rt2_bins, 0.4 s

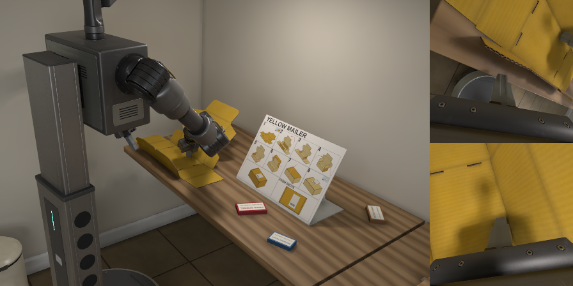R 526 76 18, 27 45 -85, 95 -25 17, 0. L 355 262 41, 29 -40 -87, 12 -89 45, 0. Base. Camera -686 -1290 887, 65 64 -41, 71 -70 3

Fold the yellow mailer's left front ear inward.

0 128 128 128 128 128 128 255 133 144 124 141 113 91 254 128 128 128
